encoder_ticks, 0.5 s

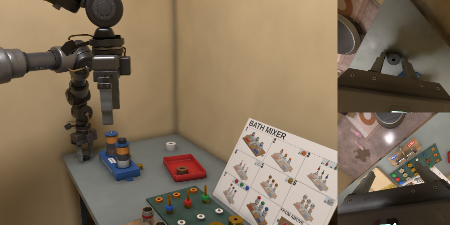R joints 144 -4 -139 90 -36 54 -173, 525 -50 427, 0 0 -100, 0 100 0, 110. L joints 95 43 137 85 40 7 101, 288 687 16, 0 0 -100, 64 77 0, 46. Torso joints 841. Base. Camera 630 -770 623, 2 96 -27, 100 -3 -2
3688,2001,470,3072,1643,2661,80,110,3124,2533,3609,3017,2503,2128,3193,46,841,0,0,2048

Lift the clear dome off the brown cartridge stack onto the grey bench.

3688,2002,470,3073,1643,2661,79,110,3164,2517,3563,3051,2521,2133,3155,46,841,0,0,2048
